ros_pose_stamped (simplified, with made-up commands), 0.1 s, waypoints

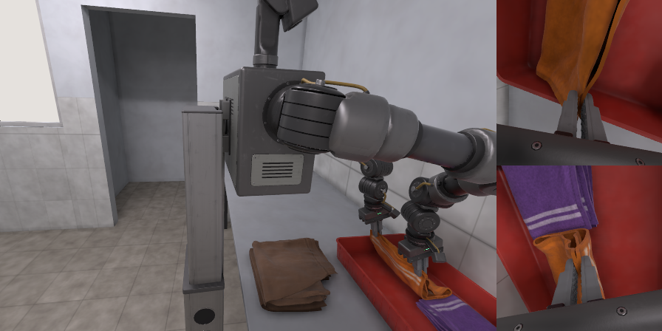R 555 -153 117, 30 -1 -95, -95 4 -30, 7. L 564 54 118, 30 -1 -95, -95 4 -30, 7. Base. Camera -117 -645 638, 19 93 -30, 98 -19 4
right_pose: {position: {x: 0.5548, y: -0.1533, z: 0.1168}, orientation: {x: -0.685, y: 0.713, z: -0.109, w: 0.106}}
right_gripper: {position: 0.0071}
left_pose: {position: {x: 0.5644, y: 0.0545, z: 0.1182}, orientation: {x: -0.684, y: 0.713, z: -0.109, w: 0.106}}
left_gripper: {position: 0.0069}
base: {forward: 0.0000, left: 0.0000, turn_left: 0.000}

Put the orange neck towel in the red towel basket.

right_pose: {position: {x: 0.5359, y: -0.1530, z: 0.1014}, orientation: {x: -0.686, y: 0.713, z: -0.106, w: 0.101}}
right_gripper: {position: 0.0046}
left_pose: {position: {x: 0.5450, y: 0.0532, z: 0.1035}, orientation: {x: -0.685, y: 0.713, z: -0.106, w: 0.103}}
left_gripper: {position: 0.0043}
